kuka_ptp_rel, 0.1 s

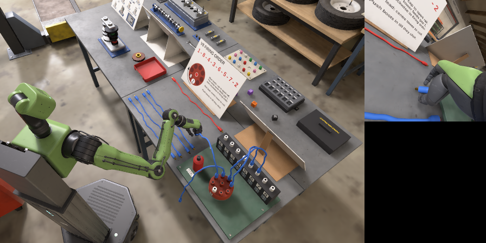R joints 18 45 100 -98 49, 491 -525 851, -8 -25 -96, 52 -84 18, 17, tips 15 25 124, 15 69 126, 6 43 74, -10 40 66. Torso joints 599. Base. Camera -311 -733 2113, 55 20 -81, 34 -94 0

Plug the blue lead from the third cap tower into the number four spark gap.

PTP_REL {A1 0.01, A2 0.00, A3 -0.05, A4 0.04, A5 0.00}
GRIP(16.2)
SET_index({index_x 0.1, index_y -0.9, index_z 0.0})
